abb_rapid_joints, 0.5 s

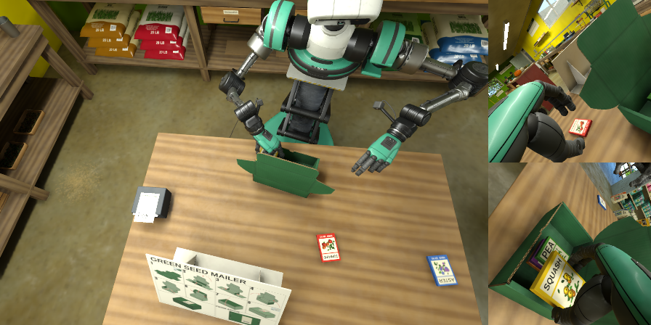R joints 56 28 -28 103 68 -90 -48, 542 -90 901, 27 -2 -96, 4 100 -1, 65, tips 15 8 124, 23 89 125, 6 88 125, -10 43 56, -22 42 51. L joints 79 86 -57 128 72 -40 26, 532 230 1006, 38 -18 -91, -82 38 -42, 43, tips 15 -18 124, 24 -76 125, 6 -76 125, -10 -40 66, -21 -39 60. Torso joints 179. Base. Camera 959 0 1778, -37 -17 -91, -35 94 -4
T_ROB_R: MoveAbsJ [55.9,28.3,-28.0,103.2,68.3,-90.4,-48.3], vmax, fine, tool0;
T_ROB_R: g_MoveTo 65.2;
T_ROB_R: Set_thumb [15.0,8.5,124.4];
T_ROB_R: Set_index [23.5,89.2,125.3];
T_ROB_R: Set_middle [6.5,88.2,125.1];
T_ROB_R: Set_ring [-10.4,42.6,55.9];
T_ROB_R: Set_little [-22.0,41.7,51.3];
T_ROB_L: MoveAbsJ [79.0,86.3,-57.3,127.8,71.8,-39.9,26.0], vmax, fine, tool0;
T_ROB_L: g_MoveTo 43.1;
T_ROB_L: Set_thumb [14.9,-17.7,124.2];
T_ROB_L: Set_index [23.7,-75.7,125.1];
T_ROB_L: Set_middle [5.9,-76.0,124.9];
T_ROB_L: Set_ring [-9.6,-40.4,66.2];
T_ROB_L: Set_little [-21.5,-38.9,59.9];
Set_torso [178.9];
Set_base [0.0,0.0,0.0];

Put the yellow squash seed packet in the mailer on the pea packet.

T_ROB_R: MoveAbsJ [57.1,19.4,-36.8,96.6,61.5,-84.2,-48.1], vmax, fine, tool0;
T_ROB_R: g_MoveTo 50.6;
T_ROB_R: Set_thumb [15.1,18.6,124.4];
T_ROB_R: Set_index [23.5,86.9,125.4];
T_ROB_R: Set_middle [6.3,80.2,124.2];
T_ROB_R: Set_ring [-10.6,42.9,55.6];
T_ROB_R: Set_little [-21.5,41.6,51.2];
T_ROB_L: MoveAbsJ [79.1,86.2,-57.3,127.8,71.9,-40.0,25.9], vmax, fine, tool0;
T_ROB_L: Set_thumb [14.9,-17.5,124.5];
T_ROB_L: Set_index [23.7,-75.2,125.1];
T_ROB_L: Set_middle [5.9,-75.5,125.0];
T_ROB_L: Set_ring [-9.7,-40.4,66.3];
T_ROB_L: Set_little [-21.1,-38.8,59.5];
Set_base [0.0,-0.1,0.0];
